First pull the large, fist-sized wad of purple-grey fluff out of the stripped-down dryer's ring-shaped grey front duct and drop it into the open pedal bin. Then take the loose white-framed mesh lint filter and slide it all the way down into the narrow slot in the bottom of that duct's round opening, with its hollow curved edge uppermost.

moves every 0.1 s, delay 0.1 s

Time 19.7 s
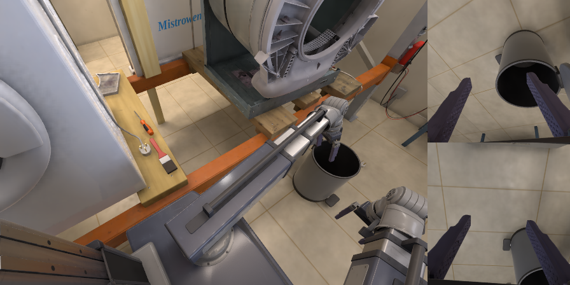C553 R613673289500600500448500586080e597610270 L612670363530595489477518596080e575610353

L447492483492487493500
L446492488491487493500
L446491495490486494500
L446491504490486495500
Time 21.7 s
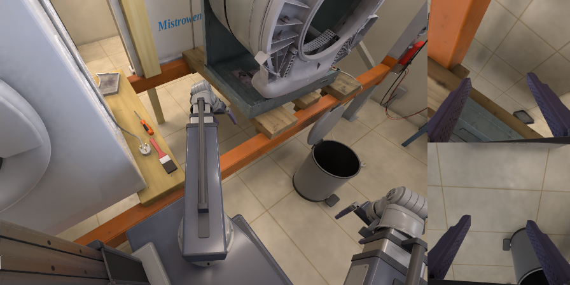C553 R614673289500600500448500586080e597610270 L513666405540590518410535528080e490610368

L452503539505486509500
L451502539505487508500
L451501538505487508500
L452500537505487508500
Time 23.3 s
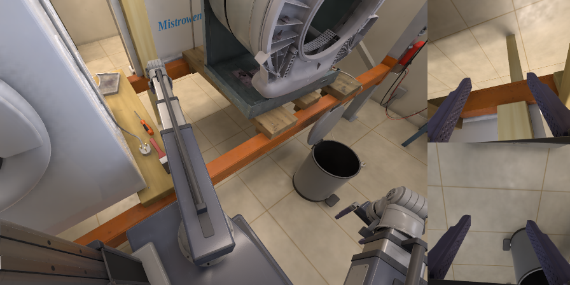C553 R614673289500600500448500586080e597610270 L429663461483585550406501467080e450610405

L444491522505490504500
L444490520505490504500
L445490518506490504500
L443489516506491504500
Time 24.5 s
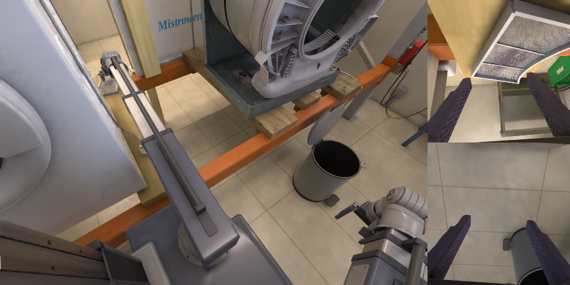C553 R614673289500600500448500586080e597610270 L357654480452570553426500433080e401610425

L474508502496496495500
L489510501494498495500
L496508499495500495500
L501504500
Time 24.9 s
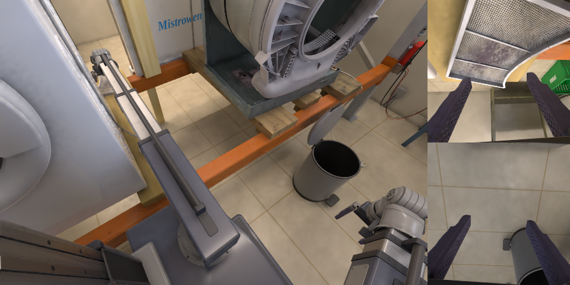C553 R614673289500600500448500586080e597610270 L350658480454576547428500430080e393610430

L501500499499500499500
hold
L501498500
hold
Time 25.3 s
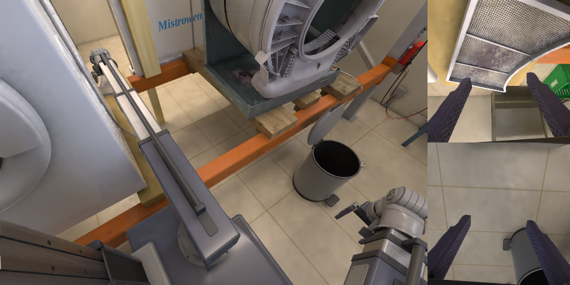C553 R614673289500600500448500586080e597610270 L350659480456577546428500430080e392610431

hold
hold
L501498500
L502498500
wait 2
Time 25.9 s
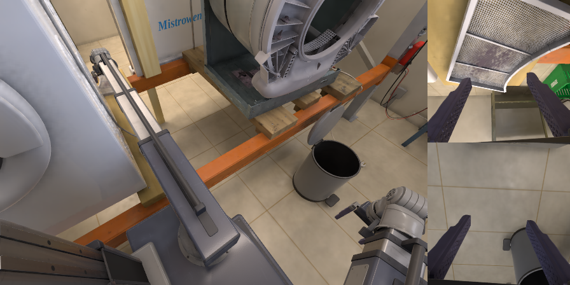C553 R614673289500600500448500586080e597610270 L351659480456577546428500431080e392610431

hold
L501499499
L502500498499500499500
L503501498498500498500
L504502498498500498500
L504502498498500498500
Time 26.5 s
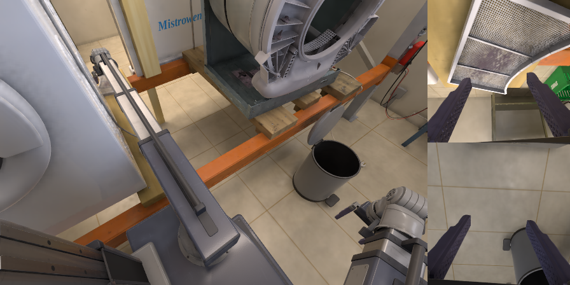C553 R614673289500600500448500586080e597610270 L351660480457578545428500431080e392610431

L505501497498500498500
L504501497498500498500
L504501498498500498500
L503501499498500498500
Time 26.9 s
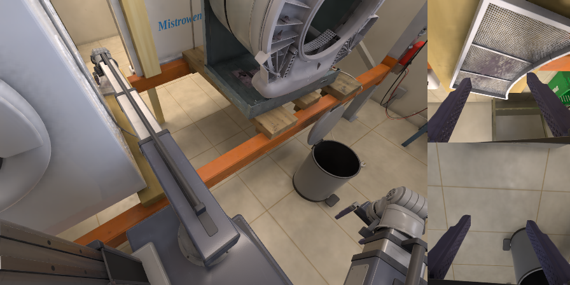C553 R614673289500600500448500586080e597610270 L353661479460581542428500431080e392610432

L503501499
L501501499498500499500
L500501500498500499500
L500501500499500499500
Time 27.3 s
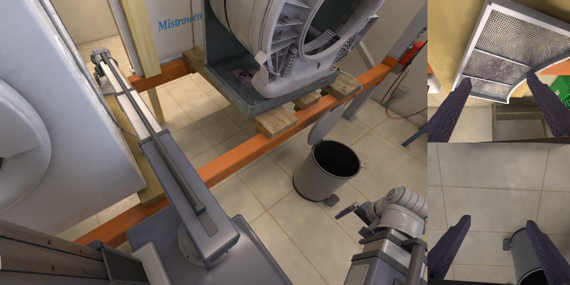C553 R614673289500600500448500586080e597610270 L354662479461583540428500431080e392610432

L501498500500500500500
L501498499
hold
hold
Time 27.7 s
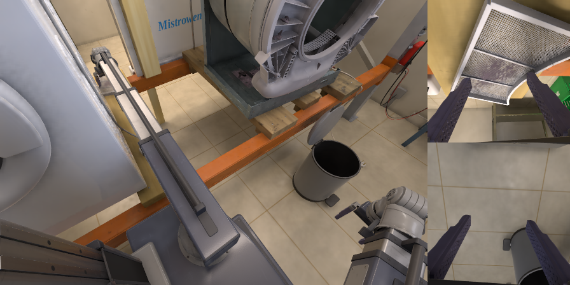C553 R614673289500600500448500586080e597610270 L353663479461583540428500431080e392610433

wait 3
L501499500500500499500
L501500500499499498500
L502501500499496498500
L503502500499492498500
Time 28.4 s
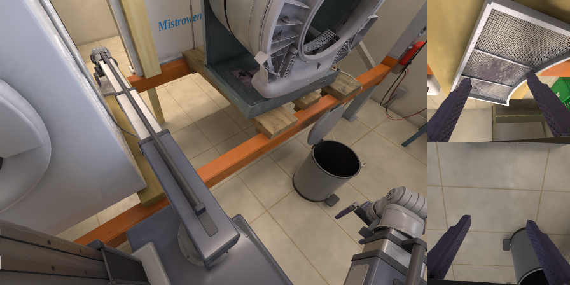C553 R614673289500600500448500586080e597610271 L353663479462584539429500430080e391610434

L504502500499489498500
L504502499499487499500
L505502498500485499500
L505502498500485499500
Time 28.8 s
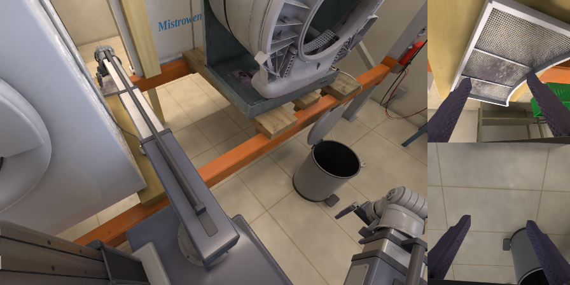C553 R613673289500600500448500586080e597610271 L355663478456584531441500419080e395610438

L505502498500485499500
L505502497500484499500
L506502497500484499500
L507502497500484498500
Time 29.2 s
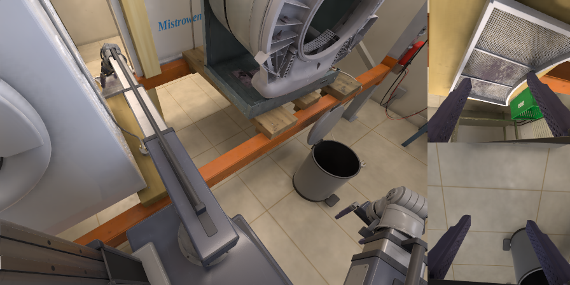C553 R613673289500600500448500586080e597610271 L356663477451584523456500410080e399610441

L507502496500485498500
L508502495500485499500
L509502495500484499500
L510502495500484499500
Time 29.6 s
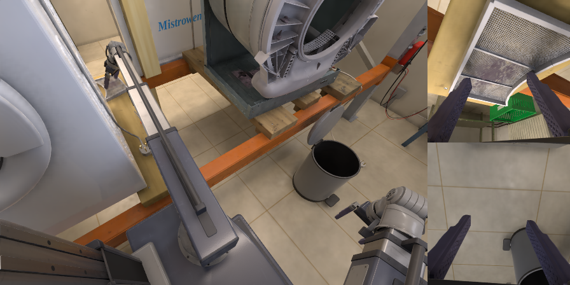C553 R613673289500600500448500586080e597610271 L359663475447584512477500403080e404610446

L510502494500484498500
L511502493500485498500
L512502493500485499500
L514502492500485499500
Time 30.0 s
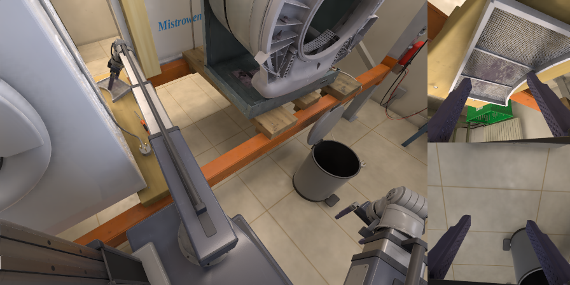C553 R613673289500600500448500586080e597610271 L363663473446584502497500400080e408610450

L515502491500484499500
L517502490500484498500
L519502489500485498500
L521502487500486499500
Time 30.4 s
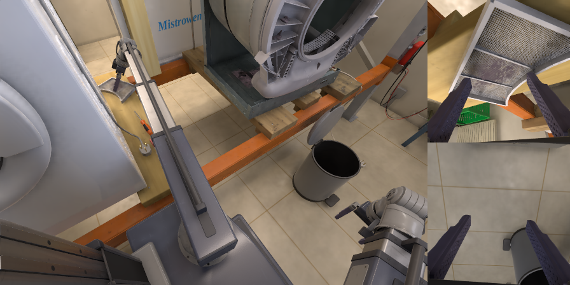C553 R613673289500600500448500586080e597610271 L369663469447584491517500401080e413610452

L522502486500486499500
L522502487500487499500
L519502489500490498500
L515502492500494498500
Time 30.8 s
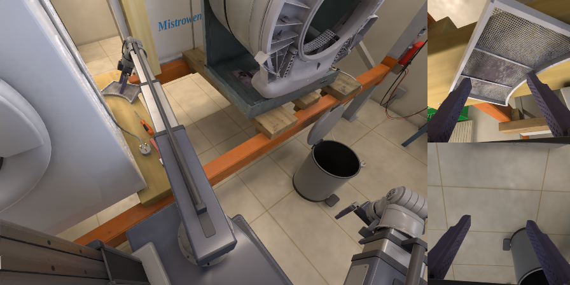C553 R613673289500600500448500586080e597610271 L377663464449584482533500406080e419610452

L509502495500496499500
hold
hold
L502499500500500501500
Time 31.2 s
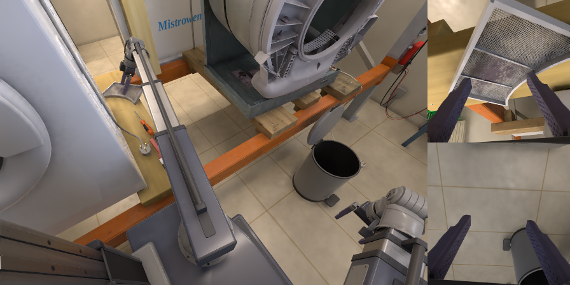C553 R614673289500600500448500586080e597610271 L379663462449584481536500407080e420610452

L501496500499501503500
L501492500498506505500
L499489500498511506500
L500490500499515506500
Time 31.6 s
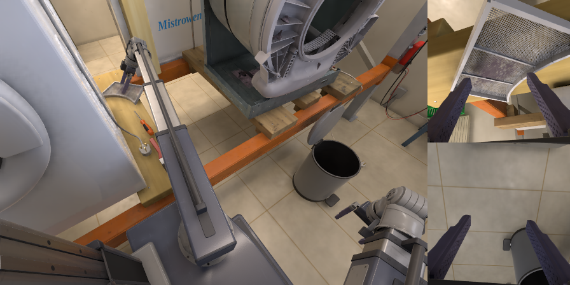C553 R614673289500600500448500586080e597610270 L379661462443580483528500404080e424610450

L500493501500517504500
L501495501500519502500
L500497501500519501500
L500498501500520500500
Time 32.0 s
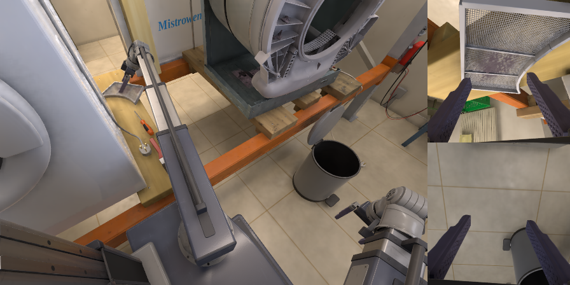C553 R614673289500600500448500586080e597610270 L379659463438578496506500400080e427610443

L500498501500519500500
L501498501500519500500
L501498501500519500500
L501498501501520500500
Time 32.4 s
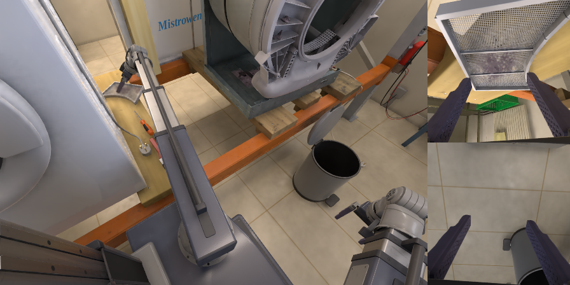C553 R614673289500600500448500586080e597610270 L379659463439578513479499402080e427610434

L501498501501519500500
L501498500500519500500
L501499501500519499500
L502499501500519499500
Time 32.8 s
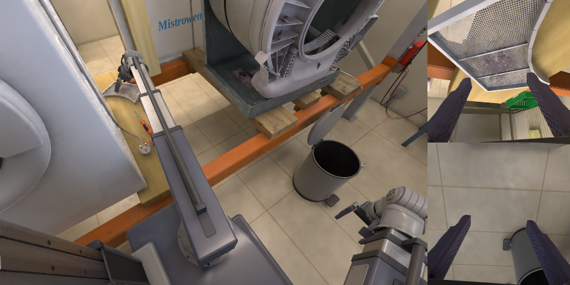C553 R614673289500600500448500586080e597610270 L379660464446578531451500413080e424610422

L501499501500520500500
L501499501500520500500
L501499500500519499500
L501500500499519499500
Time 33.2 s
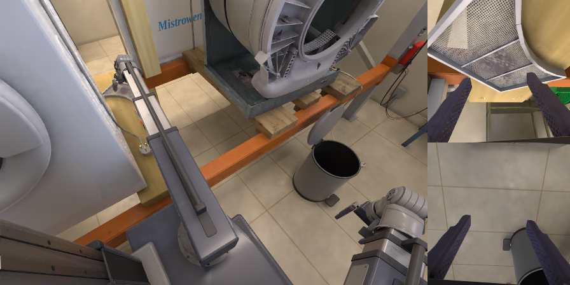C553 R614673289500600500448500586080e597610270 L379660464455579542431500428080e420610417

L502500501499518499500
L501499500500515499500
L501498500500511499500
L501498500500506500500
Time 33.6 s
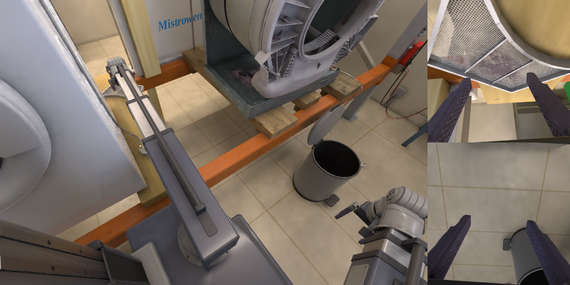C553 R614673289500600500448500586080e597610270 L380660464467580551416501446080e414610412

hold
hold
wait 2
L500500500499500499500
L500502500497500498500
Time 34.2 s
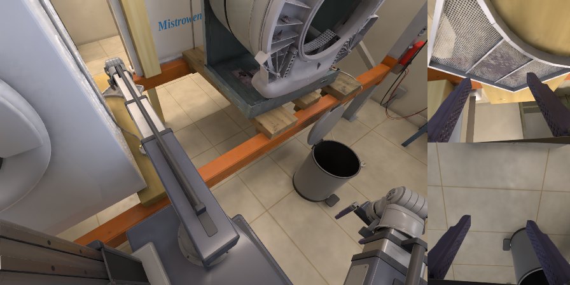C553 R614673289500600500448500586080e597610270 L380660465469580552414500448080e412610411

L501504500496500498500
L501504500496500498500
L501503500497499498500
L499502500498497498500
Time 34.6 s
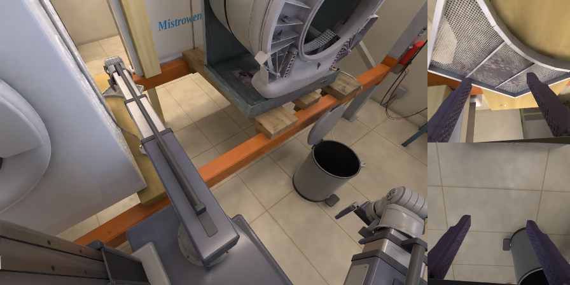C553 R614673289500600500448500586080e597610270 L380663465472583548414500448080e411610413

L499501502498493499500
L498501503499490499500
L497501504499487499500
L496501504500486499500
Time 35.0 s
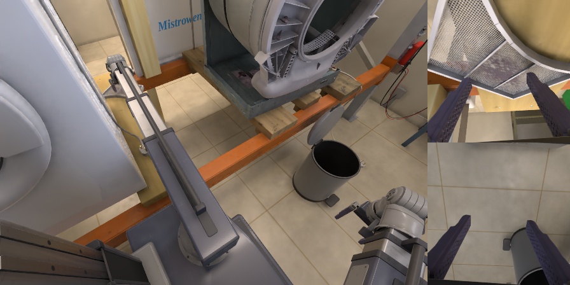C553 R613673289500600500448500586080e597610271 L379663466467584542421500438079e412610418

L497501504500485499500
L497501504500485499500
L497501504499484499500
L497501504500485499500
